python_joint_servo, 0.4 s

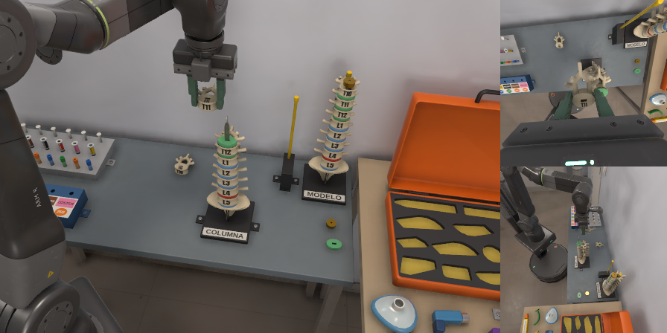R joints -23 21 74 0 85 -18, 511 121 367, 0 1 -100, 65 -76 0, 41. Torso joints 413. Base. Camera 110 -445 903, 47 50 -72, 75 -66 3
arm.servo_j([-0.399, 0.364, 1.294, 0.004, 1.478, -0.309])
arm.gripper.move(0.041)
torso.move(0.413)
base.move(0.000, 0.000, 0.000)

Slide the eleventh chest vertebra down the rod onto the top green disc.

arm.servo_j([-0.303, 0.366, 1.211, -0.004, 1.564, -0.413])
arm.gripper.move(0.037)
